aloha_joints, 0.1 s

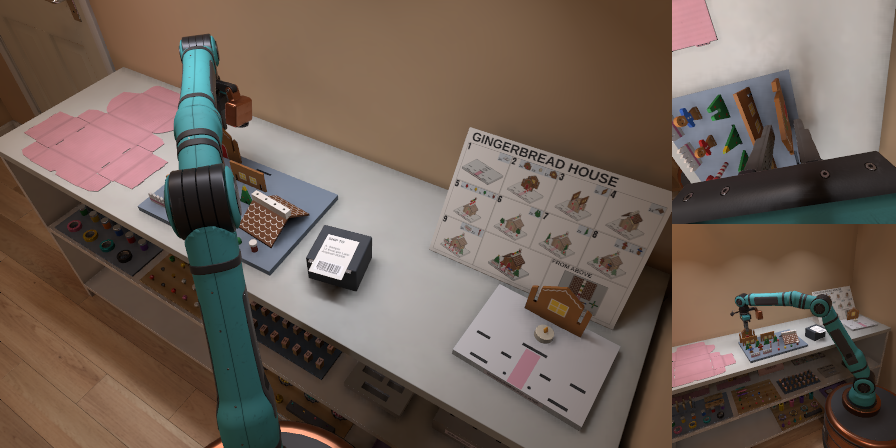R joints -26 27 68 0 85 134, 838 376 117, 0 0 -100, 95 -31 0, 28. Camera -227 -277 959, 66 21 -72, 25 -97 -5
[-0.451, 0.470, 1.190, 0.000, 1.480, 2.335, 0.26]

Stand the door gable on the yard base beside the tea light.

[-0.450, 0.470, 1.206, 0.000, 1.463, 2.335, 0.26]
